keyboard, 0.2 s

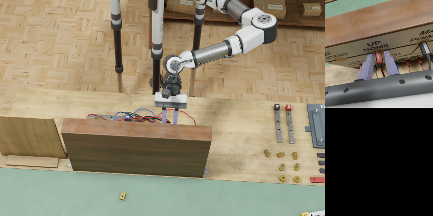R 59 1358 825, -4 70 -71, -100 -1 5, 26. Base. Camera 1596, 2 83 55, 100 -3 0

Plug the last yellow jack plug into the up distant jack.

> d1 r13 w14
